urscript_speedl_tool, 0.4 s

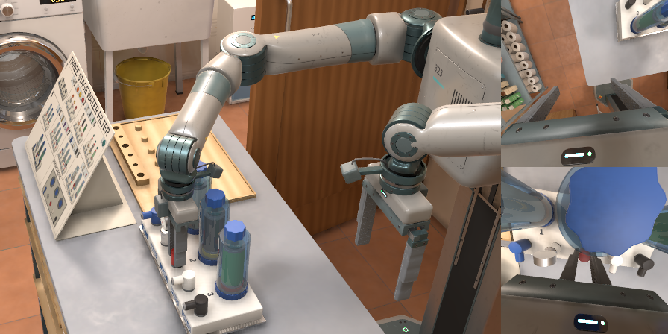R -95 1043 1169, -1 100 -1, 38 -1 -92, 27. L 267 804 901, 0 100 0, -34 0 94, 128. Base. Camera 1110, 3 57 82, 100 -6 0

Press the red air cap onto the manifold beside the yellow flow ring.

speedl(in_tool([-0.005, 0.002, -0.026, 0.00, 0.01, 0.00]), a=5) # right
rq_move(180) # right
speedl(in_tool([0.002, 0.000, 0.001, 0.00, 0.00, 0.00]), a=5) # left
rq_move(0) # left
set_base([0.000, 0.000, 0.000])
